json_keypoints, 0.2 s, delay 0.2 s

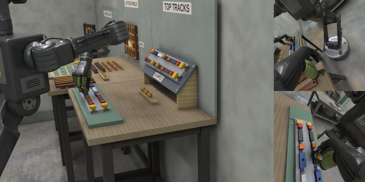R 342 -87 67, 0 0 -100, -96 -29 0, 16, tips 15 31 123, 24 62 125, 6 62 125, -10 40 64, -21 40 57. L 404 321 65, 0 0 -100, 66 75 0, 30, tips 15 -24 124, 24 -69 125, 6 -70 125, -10 -40 66, -21 -39 60. Base. Camera -781 -1276 516, 75 59 -28, 60 -80 -6
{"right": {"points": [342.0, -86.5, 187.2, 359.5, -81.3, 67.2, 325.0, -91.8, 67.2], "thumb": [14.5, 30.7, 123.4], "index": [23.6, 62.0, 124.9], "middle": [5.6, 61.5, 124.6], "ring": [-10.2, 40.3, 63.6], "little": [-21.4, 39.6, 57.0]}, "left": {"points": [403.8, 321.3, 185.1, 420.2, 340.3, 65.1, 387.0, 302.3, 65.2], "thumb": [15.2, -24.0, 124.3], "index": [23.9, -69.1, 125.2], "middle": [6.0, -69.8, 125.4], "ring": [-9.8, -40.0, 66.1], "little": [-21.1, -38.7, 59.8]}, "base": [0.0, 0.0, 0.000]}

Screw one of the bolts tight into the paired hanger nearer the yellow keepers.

{"right": {"points": [340.8, -87.0, 187.6, 349.9, -92.5, 67.6, 332.4, -80.8, 67.6], "thumb": [17.8, 53.2, 115.4], "index": [22.1, 49.8, 120.9], "middle": [5.2, 50.7, 119.7], "ring": [-10.2, 40.2, 59.1], "little": [-20.3, 40.9, 54.1]}, "left": {"points": [403.6, 321.3, 185.3, 420.0, 340.3, 65.3, 386.8, 302.4, 65.3], "thumb": [15.3, -23.9, 124.3], "index": [23.9, -68.9, 125.2], "middle": [5.9, -69.8, 125.4], "ring": [-9.8, -40.0, 66.0], "little": [-20.9, -38.7, 59.8]}, "base": [0.0, -0.1, 0.000]}
